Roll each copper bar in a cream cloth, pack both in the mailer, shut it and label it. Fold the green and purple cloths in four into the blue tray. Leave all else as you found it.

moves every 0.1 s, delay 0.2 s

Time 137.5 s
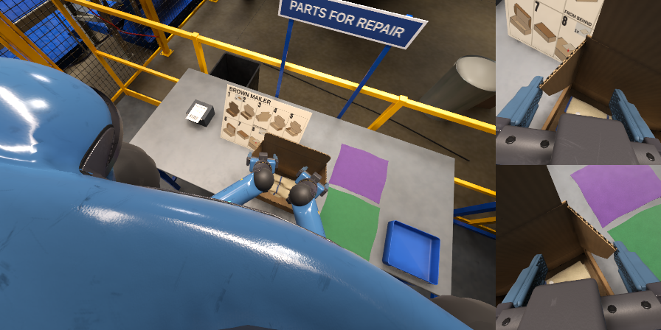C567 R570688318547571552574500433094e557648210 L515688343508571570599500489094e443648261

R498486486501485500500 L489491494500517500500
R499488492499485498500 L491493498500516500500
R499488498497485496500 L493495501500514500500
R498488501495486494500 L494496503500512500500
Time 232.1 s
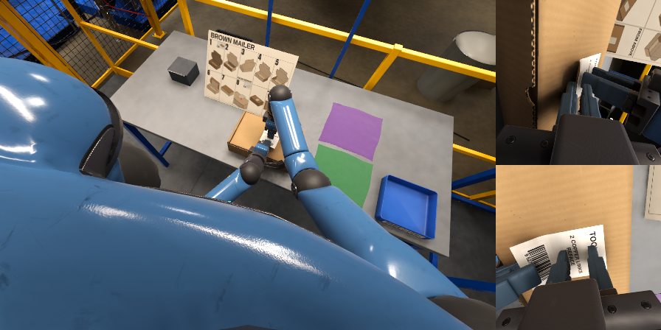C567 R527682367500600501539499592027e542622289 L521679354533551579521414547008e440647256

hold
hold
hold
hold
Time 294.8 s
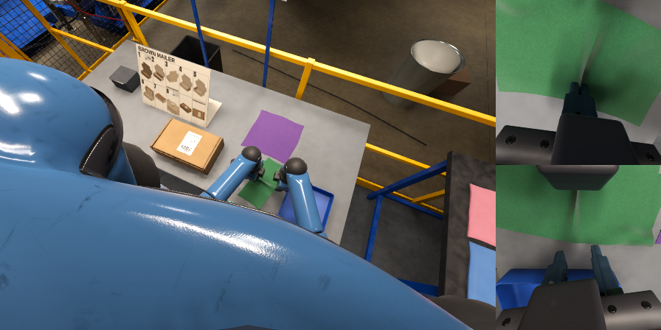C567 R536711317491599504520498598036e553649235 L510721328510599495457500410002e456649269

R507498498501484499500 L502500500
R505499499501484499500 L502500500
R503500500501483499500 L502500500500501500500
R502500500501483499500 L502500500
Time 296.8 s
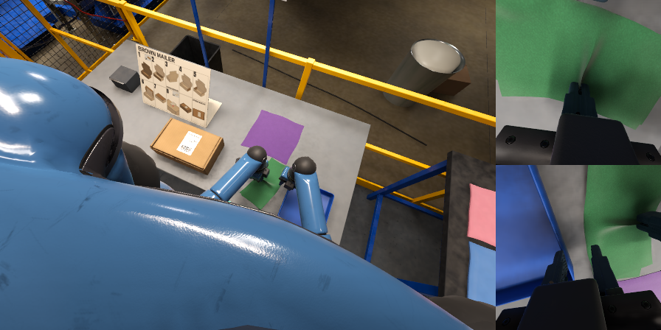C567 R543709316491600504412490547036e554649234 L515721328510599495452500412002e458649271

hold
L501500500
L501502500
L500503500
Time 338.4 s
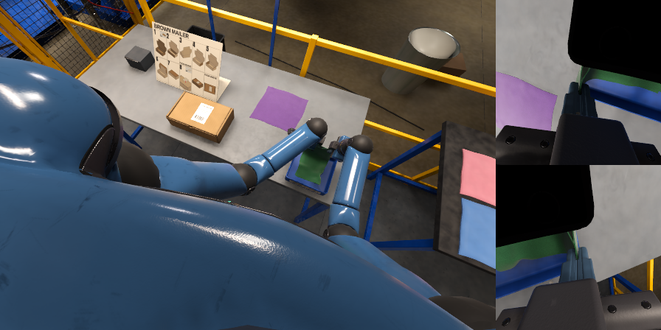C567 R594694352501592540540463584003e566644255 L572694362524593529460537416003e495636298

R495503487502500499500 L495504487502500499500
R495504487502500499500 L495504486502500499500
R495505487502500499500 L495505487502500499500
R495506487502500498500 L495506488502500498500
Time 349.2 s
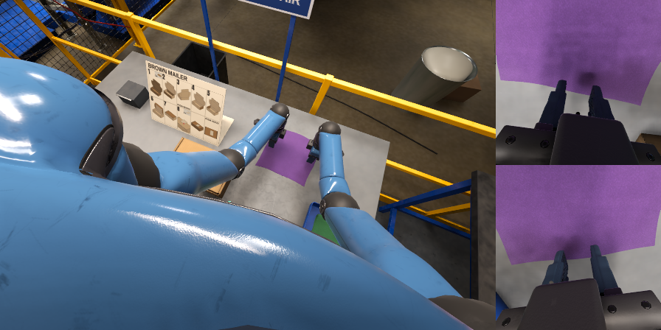C567 R576712352500600500542500591034e563633275 L531712373500600500458500409033e485634310

hold
hold
R500503500 L500503500
R500507499 L500507500
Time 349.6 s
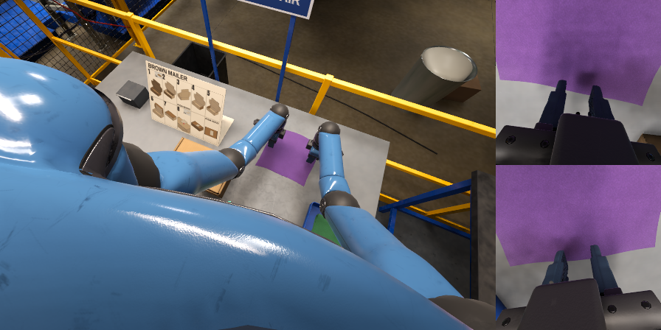C567 R576712352500600500542500591034e563633276 L531712373500600500458500409033e485634310

R500511500500501500500 L500511500500501500500
R500514500 L501514501
R500513500500501500500 L501514502500501500500
R500512500 L500512501
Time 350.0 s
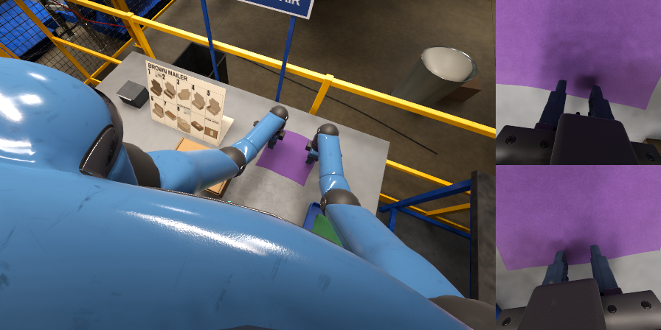C567 R576716352500600500542500591034e563632277 L531716373500600500457500410033e486633311

R500509500501501500500 L500508501
R500505500 L500505500
hold
hold
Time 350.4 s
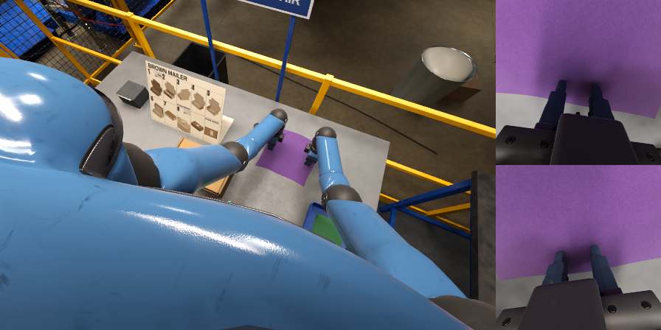C567 R576721352500600500543500590034e564630280 L531721374500600500457500410033e488631314

hold
L500500500
hold
R500501499 L500500500
R500505499 L500503500
R500508500 L500505500
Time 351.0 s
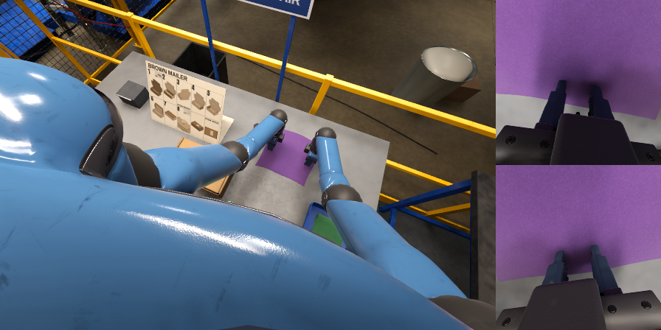C567 R576721352500600500543500590034e564630280 L531721374500600500457500410033e488631314

R500507500
R499508499
R499507499 L500503500
R500506499 L501504501
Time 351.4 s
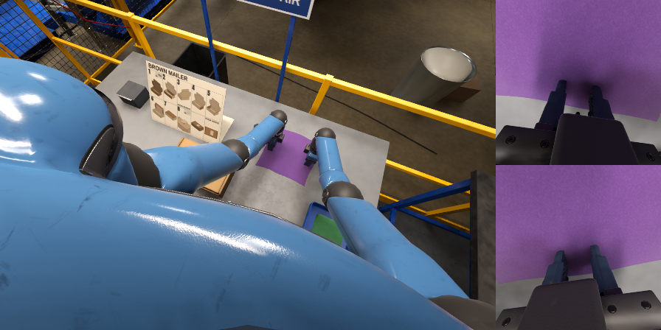C567 R577722353500600500543500590034e565628283 L531722375500600500457500410033e489630316

R500506499500500500500
R499506499500500500492 L500504500500501500493
hold
L500505500500500500500
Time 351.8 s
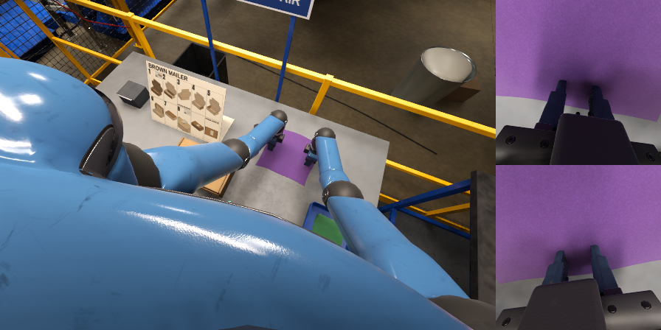C567 R577722353500600500543500590034e565628283 L532722375500600500457500410034e490629316

L500505500500500500504
R500506500500500500503 L500505500500500500515
hold
R500506500500500501497 L499504500499500500496
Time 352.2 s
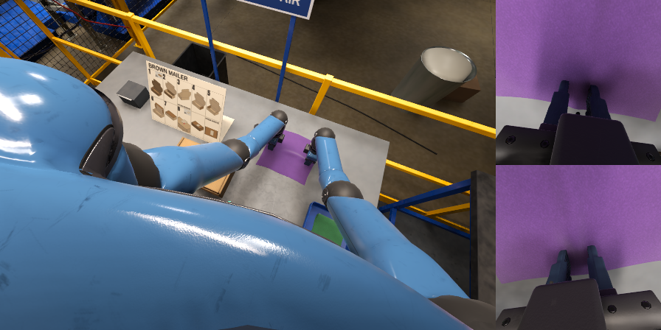C567 R576722353501600500543500590027e565628283 L532722375500600501456500410027e490630316

R500506499
L500505500
R500506499500500500492
L499504499
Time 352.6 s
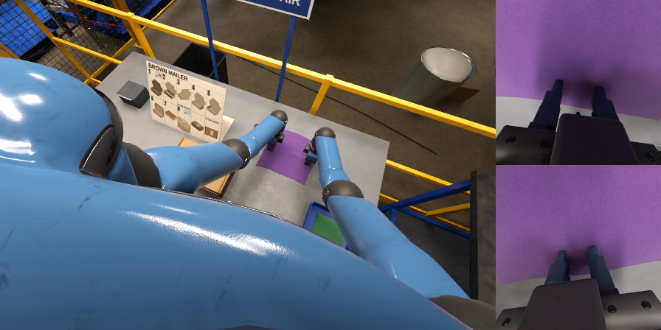C567 R576722353500600500543500590030e565628283 L532722375500600500456500410040e490629316

hold
R500506499500500500496 L499504500500500500495
hold
R500506498500500500494 L499504499499500500494
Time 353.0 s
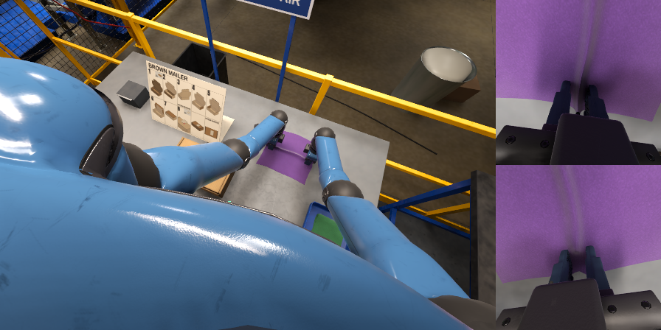C567 R577722353500600500543500590022e565628283 L532722375500600500456500410023e490629316

hold
R500506499500500501496 L500504500500500500497
hold
R500506499500500500497 L499504500499500500497
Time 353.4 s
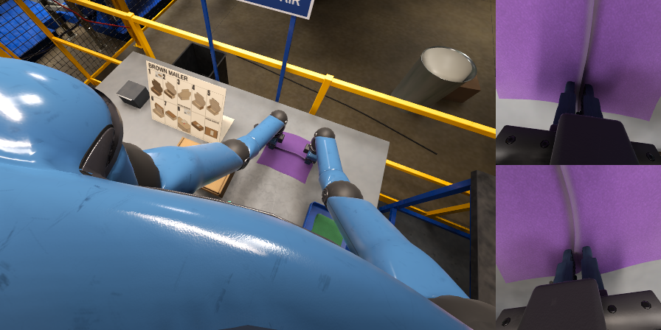C567 R577722353501600500544499590013e564628283 L532722375500600500456500410012e490630316

hold
L500505500500500500495
R500507499
L500504500
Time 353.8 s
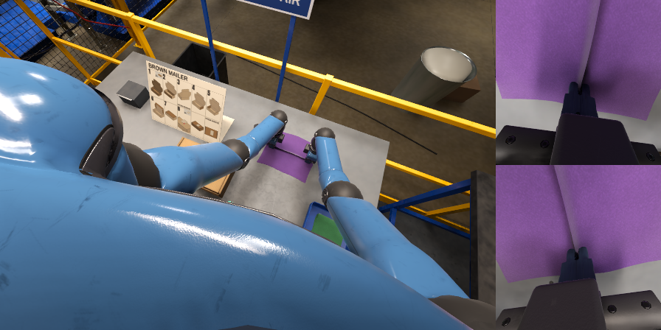C567 R576722353501600501544499590004e564628283 L532722375500600500456500410003e490630316

R500506499
hold
hold
R500506499500500501495
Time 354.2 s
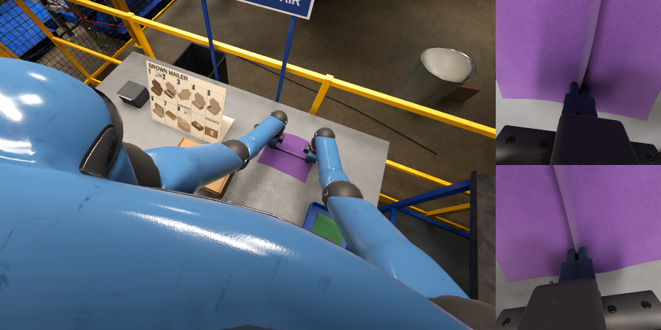C567 R577722353501600501544499590004e565628283 L532722375500600501456501410002e490630316

hold
hold
hold
R500507499 L500503500
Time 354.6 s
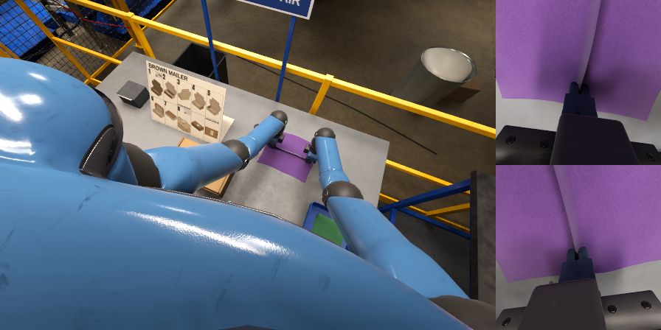C567 R577722353500600501544499590003e565628283 L532722375500600501456501410002e490630316

hold
hold
R500506498
L500504500
hold
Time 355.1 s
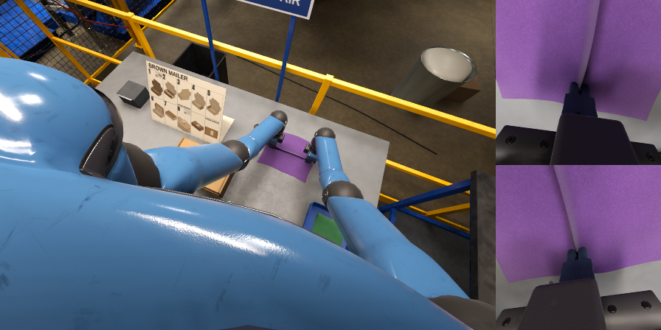C567 R577722353500600501544499590002e565628283 L532722375500600501456501410002e489630316

R500506499499500500500
hold
hold
R500500498 L500497500499500500500
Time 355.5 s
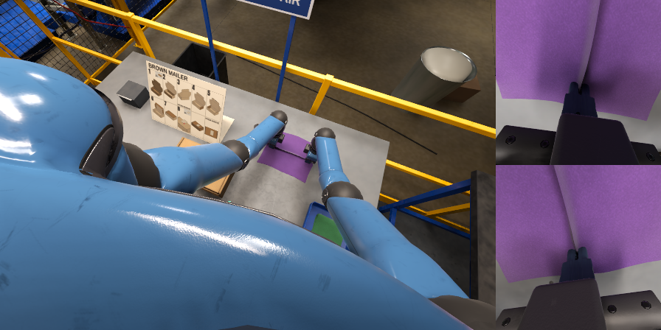C567 R577722353501600500544499590002e564628283 L532722375500600501456501410002e489630316

R500493498 L500490500
R500480499500499501500 L500479500499499500500
R500471498 L499471498
R499468497 L498467497
